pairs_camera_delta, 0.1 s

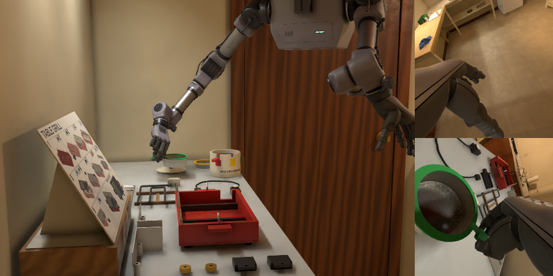R -215 84 1945, -39 92 -5, 45 14 -88, 16, tips 14 31 124, 22 62 125, 5 62 125, -12 41 58, -27 38 53. L 483 29 1169, -10 99 -6, -95 -11 -29, 96, tips 15 12 123, 26 -105 124, 5 -106 125, -16 -106 122, -40 -102 103. Base. Camera 1334, -1 -99 -15

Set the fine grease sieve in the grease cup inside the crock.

R: position x=+41 y=-15 z=+2 rotation rx=+0.0 ry=-16.6 rz=-4.1 grip=-15 thumb thumb_x=+5 thumb_y=+35 thumb_z=-16 index index_x=-1 index_y=-18 index_z=-7 middle middle_x=+0 middle_y=-17 middle_z=-8 ring ring_x=+0 ring_y=+0 ring_z=-1 little little_x=+0 little_y=+1 little_z=-2 | L: position x=+0 y=+0 z=+0 rotation rx=-0.1 ry=+0.0 rz=+0.0 | base forward=+0 left=+0 turn_left=+0.0
